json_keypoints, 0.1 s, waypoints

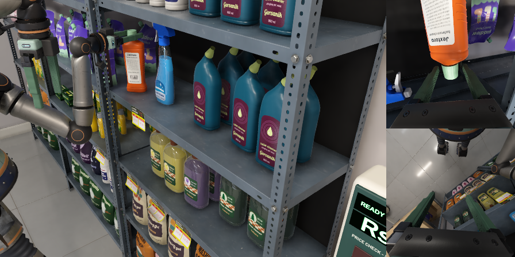R 384 0 547, 0 0 -100, 0 100 0, 80. L 431 543 563, 52 85 0, -85 52 1, 60. Camera 819 -697 863, -12 87 -48, 99 13 -1
{"right": {"points": [383.7, -0.1, 667.0, 383.7, -50.1, 547.0, 383.7, 49.9, 547.0]}, "left": {"points": [368.1, 440.8, 562.8, 396.6, 564.0, 563.3, 464.8, 522.3, 562.5]}}

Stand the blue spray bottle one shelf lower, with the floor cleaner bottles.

{"right": {"points": [383.3, 0.1, 667.2, 383.3, -49.8, 547.2, 383.4, 50.2, 547.3]}, "left": {"points": [358.6, 418.8, 562.7, 387.1, 542.0, 563.5, 455.2, 500.4, 562.6]}}
